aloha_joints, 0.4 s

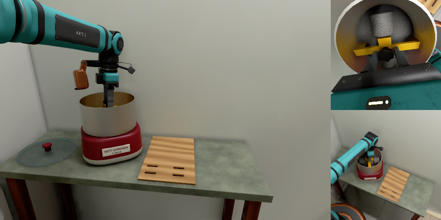R joints -1 -6 105 4 85 -134, 580 24 208, -7 7 -99, -71 -70 0, 46. Camera -68 -393 460, 90 26 -35, 28 -96 1
[-0.014, -0.103, 1.836, 0.075, 1.476, -2.346, 0.42]

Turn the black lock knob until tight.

[-0.016, -0.101, 1.834, 0.071, 1.484, -2.419, 0.25]
